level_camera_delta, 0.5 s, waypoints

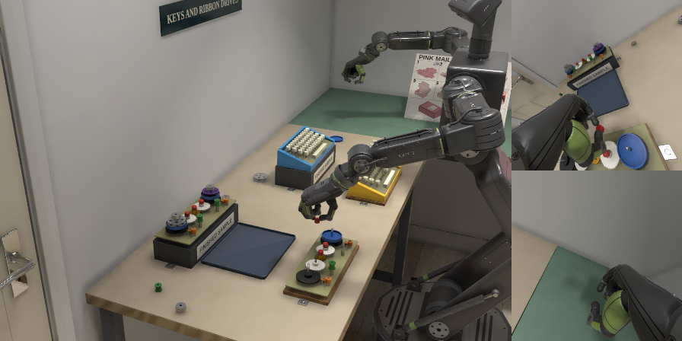R 418 688 2423, 0 100 0, -74 -1 68, 9, tips 17 30 106, 18 65 108, 6 43 74, -10 40 66, -22 39 59. L 161 761 1354, 0 100 2, 99 1 -17, 3, tips 18 -31 107, 19 -55 109, 7 -44 65, -10 -41 58, -22 -41 52. Base. Camera 1687, 0 41 91, 100 0 0

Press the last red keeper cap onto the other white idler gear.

R500500501500500500501t500500501i500500500m501500499r500501499l501500500 L489527401500489500497t500497498i501505497m500500500r500500500l500500500 B499500500
